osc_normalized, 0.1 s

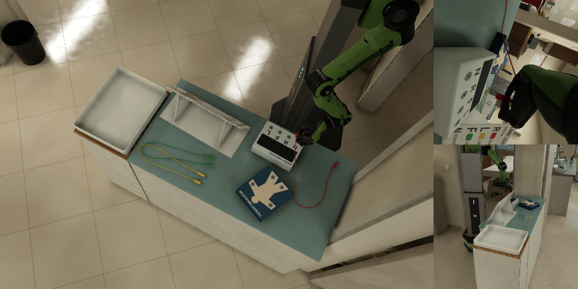R -163 -461 980, -96 -3 -29, 6 -99 -10, 2, tips 18 34 106, 18 57 108, 6 45 65, -10 43 57. Base. Camera -385 -1249 2526, -7 39 -92, 97 25 3

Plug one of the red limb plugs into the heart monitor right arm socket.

[-0.021, 0.023, -0.050, -0.071, 0.008, -0.080, 1.00, 0.007, 0.005, -0.001, 0.000, 0.000, 0.000, 0.000, 0.000, -0.007, 0.000, 0.000, 0.000, 0.000, 0.000, 0.000]
